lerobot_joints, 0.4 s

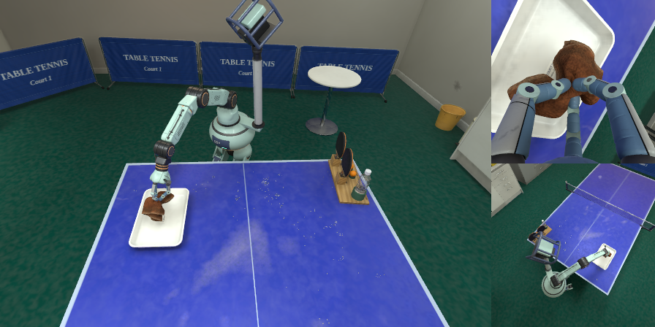R joints -8 49 58 -2 37 61, 743 105 164, 46 6 -89, 55 -80 23, 6, tips 0 -12 145, 9 2 143, -10 6 143. Torso joints 253. Base. Camera 1330 912 1178, -67 -37 -65, -50 86 3
{"j1.pos": -7.9, "j2.pos": 49.2, "j3.pos": 57.7, "j4.pos": -2.0, "j5.pos": 36.8, "j6.pos": 61.2, "grip.pos": 4, "thumb_x.pos": 0.0, "thumb_y.pos": -12.4, "thumb_z.pos": 144.7, "index_x.pos": 9.3, "index_y.pos": 2.3, "index_z.pos": 143.2, "middle_x.pos": -9.6, "middle_y.pos": 6.2, "middle_z.pos": 143.4, "t1.pos": 253.1, "forward.pos": 0.0, "left.pos": 0.0, "turn_left.pos": 0.0}

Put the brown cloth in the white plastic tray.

{"j1.pos": -7.8, "j2.pos": 52.3, "j3.pos": 58.5, "j4.pos": -2.0, "j5.pos": 32.9, "j6.pos": 61.2, "grip.pos": 10, "thumb_x.pos": 0.0, "thumb_y.pos": 8.6, "thumb_z.pos": 131.5, "index_x.pos": -15.7, "index_y.pos": -8.4, "index_z.pos": 123.7, "middle_x.pos": 15.8, "middle_y.pos": -9.4, "middle_z.pos": 123.3, "t1.pos": 253.1, "forward.pos": 0.0, "left.pos": 0.0, "turn_left.pos": 0.0}
